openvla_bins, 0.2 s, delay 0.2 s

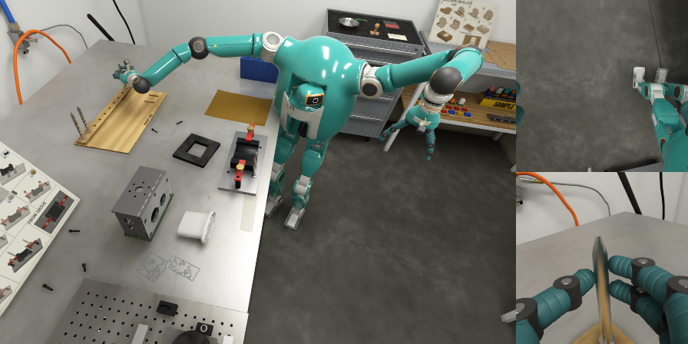R -665 -491 1412, -66 -47 59, 75 -45 48, 10, tips 0 -14 146, 12 13 147, -12 13 147. L 478 -86 941, -7 66 74, -86 -42 28, 126, tips 0 75 145, 12 -74 147, -12 -74 147. Base. Camera 1804, 8 -66 -75

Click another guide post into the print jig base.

128 128 128 128 128 128 0 128 129 127 128 126 127 128 126 127 128 128 128 128 128 128 255 128 128 128 128 128 128 128 128 128 128 128 128
